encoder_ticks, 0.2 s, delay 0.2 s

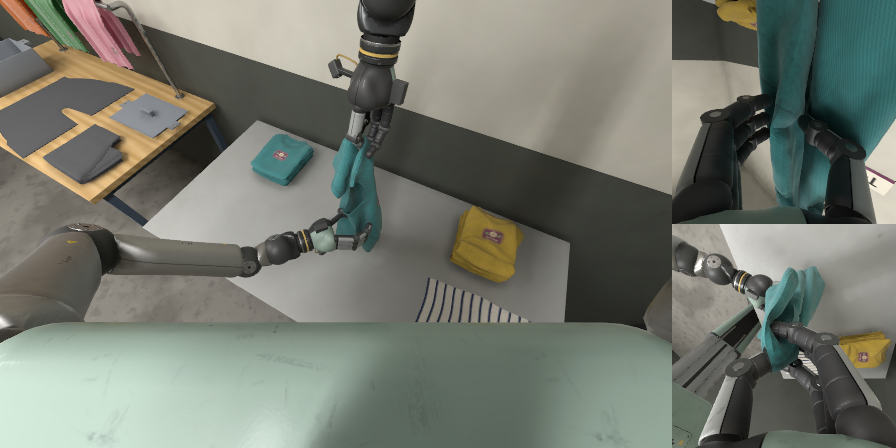R joints 140 9 -137 98 -40 55 -140, 494 -51 1302, -19 7 -98, 75 -63 -20, 0, tips 0 3 140, 23 -6 142, 0 15 150, -23 -7 141. L joints 50 40 -111 102 31 12 -41, 453 -69 1067, 35 -94 -4, 94 35 1, 31, tips 0 25 145, 23 -22 147, 0 -24 147, -23 -23 147. Torso joints 937. Base. Head 0 60. Camera 122 1 1646, 49 0 -87, 0 -100 0
3645,2146,493,3167,1588,2678,456,0,0,3,140,23,-6,142,0,15,150,-23,-7,141,2616,2502,789,3212,2399,2182,1587,31,0,25,145,23,-22,147,0,-24,147,-23,-23,147,937,0,0,2048,2049,2732

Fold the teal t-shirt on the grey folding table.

3645,2146,493,3167,1587,2678,456,0,0,14,133,23,-6,141,0,-8,140,-23,-7,141,2618,2502,793,3204,2396,2187,1593,16,0,17,145,23,-13,147,0,-15,147,-23,-13,147,937,0,0,2048,2049,2731
